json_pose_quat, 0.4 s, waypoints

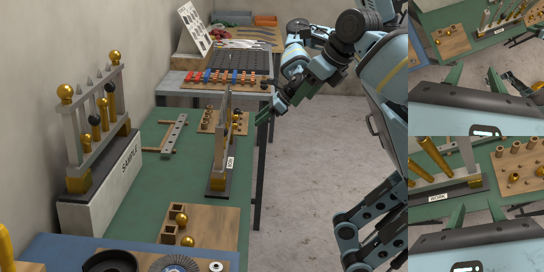R 476 -171 112, 70 0 -72, 1 -100 1, 51. L 380 339 396, 41 -29 -86, -57 -82 1, 56. Base. Camera 495 1244 718, 12 -89 -44, -99 -14 0
{"right": {"position": [0.476, -0.171, 0.112], "rotation": [0.003, 0.926, 0.005, 0.376], "gripper": 0.051}, "left": {"position": [0.380, 0.339, 0.396], "rotation": [0.080, 0.922, -0.287, 0.248], "gripper": 0.056}, "base": [0.000, 0.000, 0.000]}

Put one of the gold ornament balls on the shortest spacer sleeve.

{"right": {"position": [0.543, -0.314, 0.087], "rotation": [0.008, 0.928, 0.003, 0.374]}, "left": {"position": [0.381, 0.339, 0.396], "rotation": [0.079, 0.922, -0.287, 0.247]}}
